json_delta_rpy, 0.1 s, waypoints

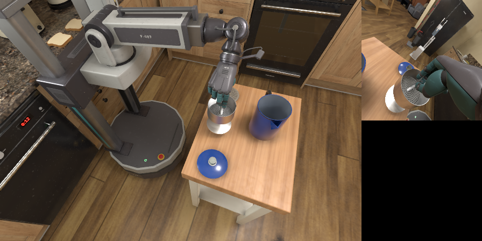R 552 -165 989, -1 -12 -99, -12 -99 12, 4, tips 16 39 122, 24 61 123, 6 56 123, -8 29 71, -17 31 64. Camera 571 -605 1550, -22 50 -84, 96 29 -8

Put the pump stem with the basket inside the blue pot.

{"arm": {"position": {"x": 16.2, "y": 4.5, "z": 86.7}, "rotation": {"roll": 0.0, "pitch": -0.1, "yaw": 4.8}, "grip": 0.00, "thumb": {"thumb_x": -1.0, "thumb_y": 5.0, "thumb_z": -2.0}, "index": {"index_x": 0.0, "index_y": -1.0, "index_z": 0.0}, "middle": {"middle_x": 0.0, "middle_y": -5.0, "middle_z": -2.0}, "ring": {"ring_x": 0.0, "ring_y": 0.0, "ring_z": -3.0}, "little": {"little_x": 1.0, "little_y": 0.0, "little_z": -1.0}}}
